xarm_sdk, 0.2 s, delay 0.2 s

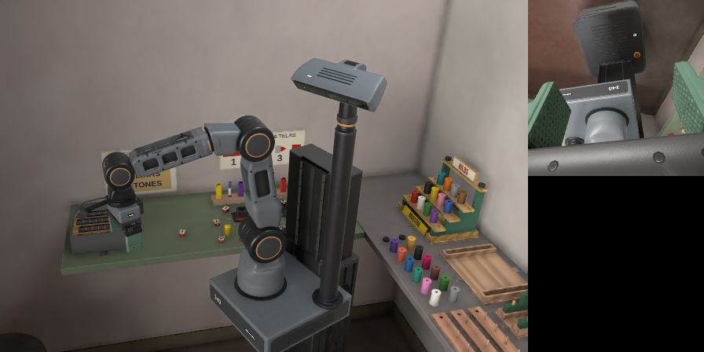R 419 -100 326, 0 0 -100, 0 -100 0, 94. Base. Camera 802 994 1095, -53 -71 -47, -81 59 3
arm.set_servo_cartesian([418.6, -99.7, 325.5, 180.0, 0.0, 0.0])
arm.set_gripper_position(850)
base.move(0.0, 0.0, 0.0)

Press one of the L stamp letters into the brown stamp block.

arm.set_servo_cartesian([418.1, -101.0, 325.5, 180.0, 0.0, 0.0])
base.move(11.0, -1.1, -12.7)
